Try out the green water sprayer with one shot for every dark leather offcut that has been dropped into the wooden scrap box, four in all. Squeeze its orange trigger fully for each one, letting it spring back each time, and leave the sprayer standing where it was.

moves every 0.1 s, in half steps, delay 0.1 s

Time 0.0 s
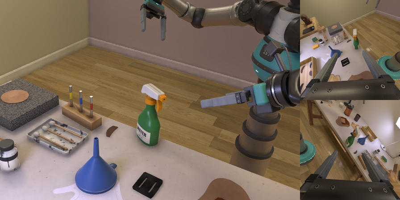C530 R510595536505554416415458467080e562595606 L544586409444557560577510563080e634580398

hold
Re504486510
Re510462523
Re514448529
Re513444527
Re513446522
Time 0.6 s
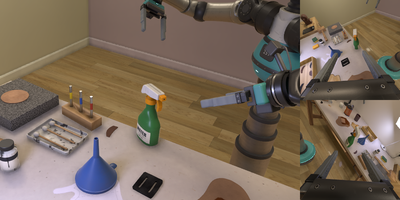C530 R510595536505555416415458467080e564588610 L544586409444557560577510563080e634580398

R501500498e509446516
Re509446515
Re505458509
Re502472505
Re500478504
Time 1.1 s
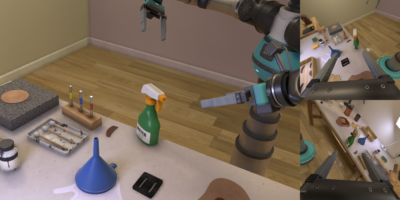C530 R510595536505554416415458468080e567575615 L544586409444557560577509563080e634580398

Re501486503
Re501488503
hold
Re499494502
hold
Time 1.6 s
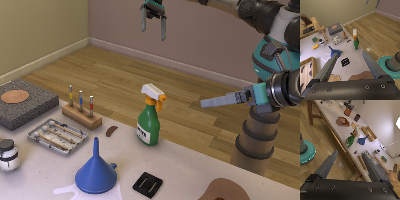C530 R510595536505554416415458468080e567571615 L544586409444557560577510563080e634580398

R500500500500498500500e498492499 Le501500498
hold
R500498500500500500500
hold
hold
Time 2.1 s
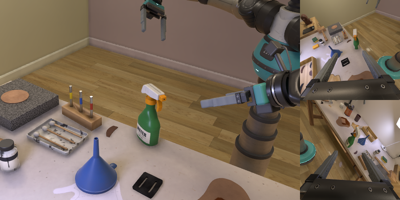C530 R510596536505554416415458467080e567569615 L544586409444557560577510563080e634580398

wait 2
Re500502500
Re500502500
Re500500500
R500498500e500500500
Re500500500
Re500500500
Re500500500
Re500500500
R500504496500502500500e503498503
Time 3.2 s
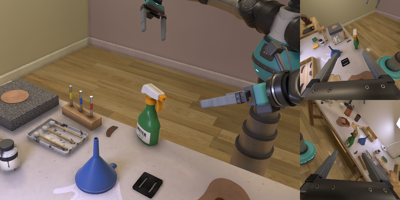C530 R510595536505554416415458467080e567570615 L544586409444557560577509563080e634580398

R502512484496508499500
R508522471491516494500e518488509
R510530459488524493500e521486513
R510536448486528492500
R509540441484532491500
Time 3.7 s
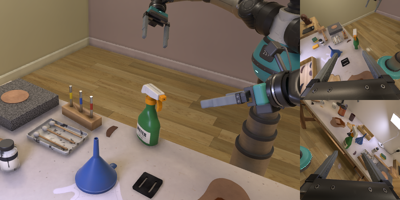C530 R511601529496549413410460482080e570568617 L544586409444557560577509563080e634581398

R511544440484534491500
R512544438484534491500
R510534448486530492500
R505520465489520496500e493516497
R504512480494512498500e495510496
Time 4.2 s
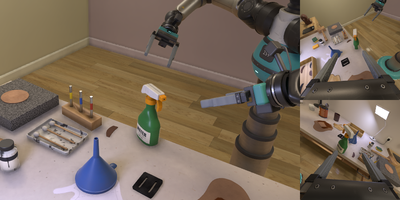C530 R515611514474539411407467513080e571568617 L544586409444557560577509563080e634581398

R503510486496508499500e495508496
R504510484496508499500e493512497
R502510484494508498500e495514496
R503508482494508498500e493514497
R504510484496508499500e493512497
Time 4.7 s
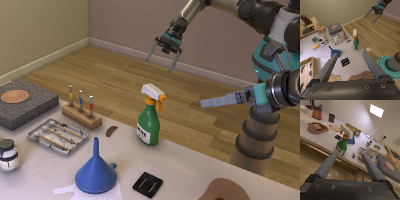C530 R515614509467535412407469522080e569572616 L544586409444557560577510563080e634581398

R506510479493512497500e474476485 Le504498501
R509520461490522494500e443462466 Le502502501
R515530441487534490500e407458437
R516550429487548488500e377464405 Le496506500
R512568427491560484500e357478373
